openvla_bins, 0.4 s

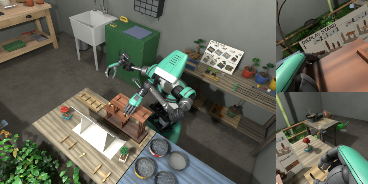R -238 -134 1542, -14 99 1, -99 -14 0, 29, tips 15 25 124, 21 69 125, 4 69 126, -12 70 122, -28 72 109. L -58 111 1328, -26 59 76, 60 -52 61, 96, tips 15 19 119, 21 -112 120, 4 -111 122, -12 -111 119, -32 -110 99. Base. Camera 2112, 9 -72 -69

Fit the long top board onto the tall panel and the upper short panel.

128 128 128 128 128 128 78 128 128 128 128 128 128 128 128 128 128 128 128 128 128 128 128 129 129 128 128 128 255 128 128 128 128 128 128 128 128 128 128 128 128 128 128 128 128 128 128
